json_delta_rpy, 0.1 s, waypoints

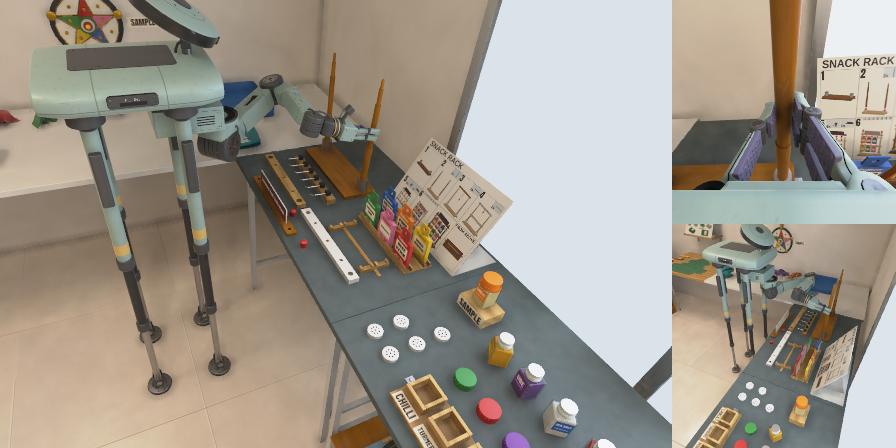R 738 -132 1070, 97 1 -26, -1 -100 -6, 20. Base. Camera -57 -1323 1772, 39 68 -62, 89 -44 9

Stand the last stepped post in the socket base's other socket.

{"arm": {"position": {"x": 0.1, "y": 16.1, "z": -16.2}, "rotation": {"roll": -2.2, "pitch": -0.1, "yaw": 0.1}, "grip": 0.00}, "base": {"forward": 0.4, "left": 0.3, "turn_left": 0.0}}
